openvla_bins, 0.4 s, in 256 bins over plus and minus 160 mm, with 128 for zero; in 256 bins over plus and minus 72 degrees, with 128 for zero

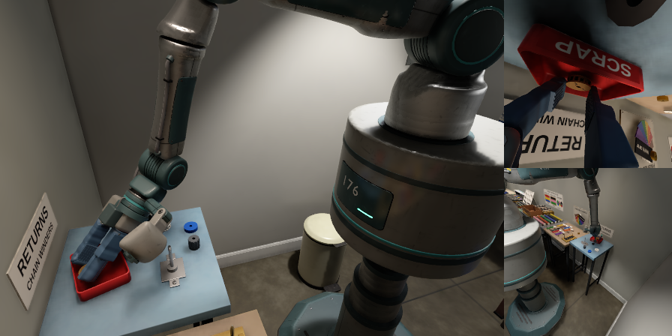R -317 203 570, -53 83 -18, 70 31 -64, 37. Base. Camera 496, 3 -87 -49

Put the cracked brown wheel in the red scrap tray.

128 133 131 128 128 128 82 128 128 128
